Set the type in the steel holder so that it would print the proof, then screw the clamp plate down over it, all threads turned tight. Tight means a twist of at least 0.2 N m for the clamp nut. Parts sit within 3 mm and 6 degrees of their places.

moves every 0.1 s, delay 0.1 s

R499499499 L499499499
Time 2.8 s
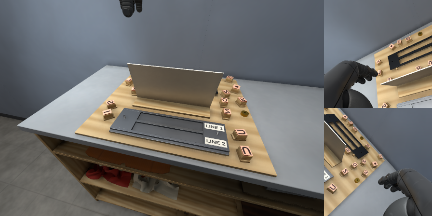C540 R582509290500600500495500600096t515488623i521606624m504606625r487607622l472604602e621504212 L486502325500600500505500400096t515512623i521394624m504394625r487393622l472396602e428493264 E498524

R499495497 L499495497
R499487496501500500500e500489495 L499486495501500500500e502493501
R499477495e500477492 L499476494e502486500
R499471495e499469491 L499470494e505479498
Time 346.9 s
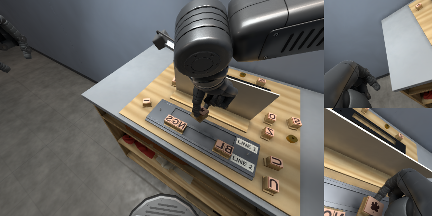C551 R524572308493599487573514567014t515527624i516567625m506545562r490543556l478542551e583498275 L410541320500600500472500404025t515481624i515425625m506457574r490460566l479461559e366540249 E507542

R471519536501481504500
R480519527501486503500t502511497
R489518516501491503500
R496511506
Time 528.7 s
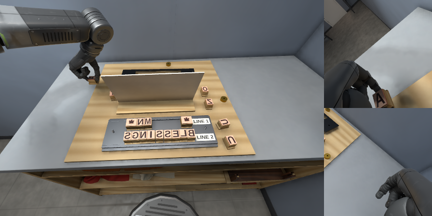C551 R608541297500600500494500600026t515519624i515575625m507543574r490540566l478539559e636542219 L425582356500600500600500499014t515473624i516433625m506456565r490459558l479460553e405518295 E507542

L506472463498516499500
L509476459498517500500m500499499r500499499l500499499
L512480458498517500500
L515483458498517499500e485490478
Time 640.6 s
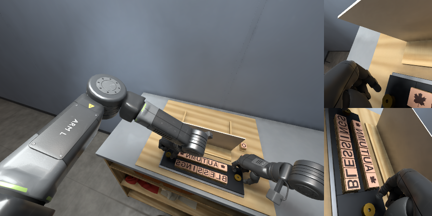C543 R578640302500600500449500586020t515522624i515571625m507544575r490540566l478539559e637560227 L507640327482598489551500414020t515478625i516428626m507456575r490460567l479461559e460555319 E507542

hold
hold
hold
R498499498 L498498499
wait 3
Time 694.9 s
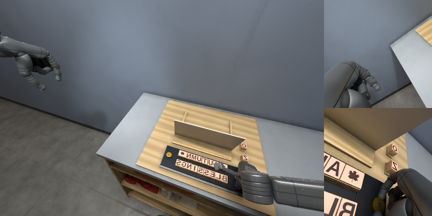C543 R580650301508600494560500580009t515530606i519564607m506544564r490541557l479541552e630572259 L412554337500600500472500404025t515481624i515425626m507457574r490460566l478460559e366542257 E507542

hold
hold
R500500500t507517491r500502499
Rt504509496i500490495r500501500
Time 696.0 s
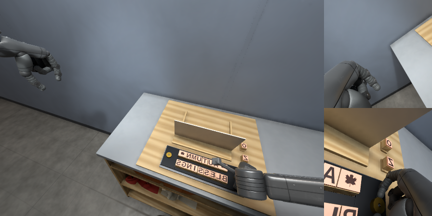C543 R580650301508599494566500575015t514526607i521568608m506544563r490541556l478542551e629573260 L412554337500600500472500404025t515481624i515425626m507457574r490460566l478460559e366542257 E507542

Rt502498499m500499507r500499503l500499503
Ri497501500m500499507r500499506l501498506
R501499500500490500500t502500500m500500506r500500505l500499503
R501499501500470500500m500500504r500499503e512485478
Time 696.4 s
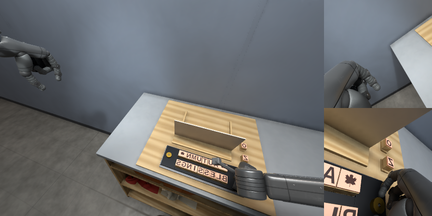C543 R580650301508599494565500576018t516523606i518570608m506543570r490540562l479540556e629572259 L412554337500600500472500404025t515481624i515425626m507457574r490460566l478460559e366542257 E507542

R501499500500454500500i499500500r500500502l500500502
R501499500500447500500r500500502
R501499499500447500500m500500501
R501499500500450501500r500500502l500500501
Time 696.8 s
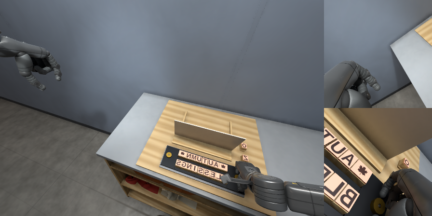C543 R580650302511599498517500599018t517524606i517570608m506543573r490540564l478540558e635566248 L412554337500600500472500404025t515481624i515425626m507457574r490460566l478460559e366542257 E507542

R500499500501463501500
R501499501501481501500
R501500501t501505500i501495500l501499501
R500500501
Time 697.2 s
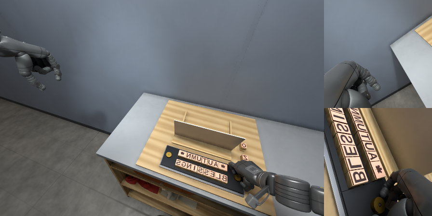C543 R580650302510599504465500594018t517524606i517570608m506543574r490540566l478540559e637561237 L412553337500600500472500404025t515481624i515425626m507457574r490460566l478460559e366542257 E507542

Ri500495500
Rt500502500i499500500
Ri500501500
Rt500501499i501495498r500501499
Rt500508496i502487495m500500497r500500497l500500498
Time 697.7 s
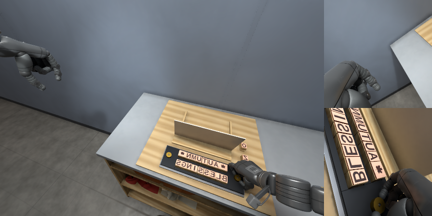C543 R580650302510599504465500594012t517529607i517567608m506543574r490540566l479539559e637561237 L412553337500600500472500404025t515481624i515425626m507457574r490460566l478460559e366542257 E507542

Rt501516492i503481490
R500500500500506500500t502517491i504481489m500500497r500500497l501500497
R501499499500516500500t502520491i504480489m500500497r500500497
R501499499500524500500m500500497r500500497l501501498
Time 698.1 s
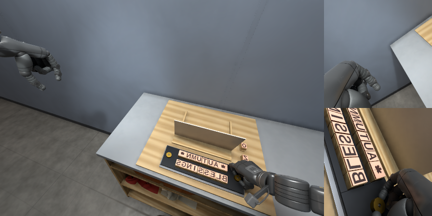C543 R580650302510599503471500596010t517529606i518564607m506543571r490540563l479539557e637561237 L412553337500600500472500404025t515481624i515425626m507457574r490460566l478460559e366542257 E507542

R501500499500527500500m500500497r500500497l500500498
R501500499500528500500t505520490m500500497r500500497l500500498
R501500499500528500500
R502500499500528500500t507520489m500500497r500501497l500501498
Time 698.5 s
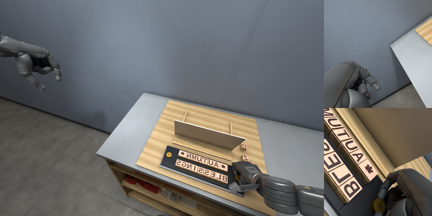C543 R580650302510599499513499599009t513530607i520564608m506543566r490540559l479539554e635566245 L412554337500600500472500404025t515481624i515425626m507457574r490460566l478460559e367542257 E507542

R502500498500528500500
R502500498499522500500
R502500498499512500500t509520489m500501498r500501499l500501499
hold
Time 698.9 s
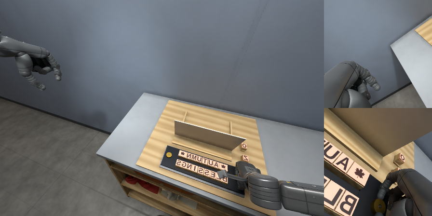C543 R580650302509600496539500592009t511530607i520564608m506543564r490541557l479540552e633570251 L412554337500600500472500404025t515481624i515425626m507457574r490460566l478460559e367542257 E507542

hold
Rt509516493i501484492m500501500r500501499
Rt503506498i500494498m500500501r499500500
Rt499499500i499500500r500499500
Ri499501500m500499500
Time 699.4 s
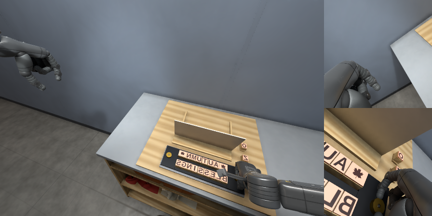C543 R580650302509600496541500591009t512530607i522564608m506544563r490541557l478541552e633570252 L412554337500600500472500404025t515481624i515425626m507457574r490460566l478460559e366542257 E507542

Rt499497500i499502500
Rt499497501i499503500
Rt500495500i499505500m500500502r500500501l500499501
Rt503497499i498505499m500500506r500500504l500500503
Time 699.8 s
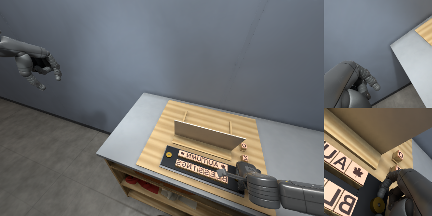C543 R580650301509599496541500591014t511527608i520567608m506544563r491540557l478541552e632571252 L412553337500600500472500404025t515481624i515425626m507457574r490460566l478460559e366542257 E507542

Rt505498499i498503499m500499507r500500507l500499503
Ri498500500m500500506l501498504
R500498501t503498500i499501500m500500505r500500504l501498503
R500494501i499501500l501499503e500495502
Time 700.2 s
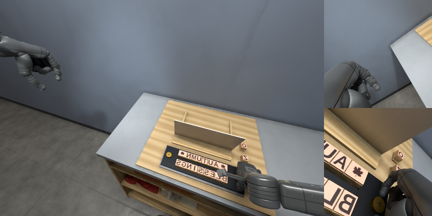C543 R580650301509599496541500591018t515524607i518571607m506543570r491540563l478540555e632571252 L412553337500600500472500404025t515481624i515425626m507457574r490460566l478460559e366542257 E507542

R500487500t501497500i499502500m500500502r499500502
R501478500i499502500l500500502
R499474500t500501500i500499500r500500501
R493477503500498500500t500501500i500499500
